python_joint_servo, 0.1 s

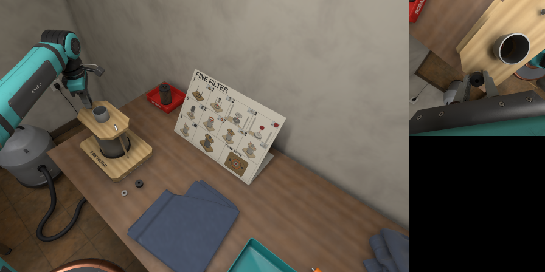R joints -26 3 86 0 91 -111, 629 273 1056, 0 0 -100, -69 -72 0, 29. Base. Camera 281 -432 1654, 56 33 -76, 52 -85 1
arm.servo_j([-0.447, 0.060, 1.499, 0.001, 1.583, -1.934])
arm.gripper.move(0.029)
base.move(0.000, 0.000, 0.000)

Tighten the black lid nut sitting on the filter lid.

arm.servo_j([-0.447, 0.061, 1.498, 0.003, 1.583, -1.376])
arm.gripper.move(0.000)
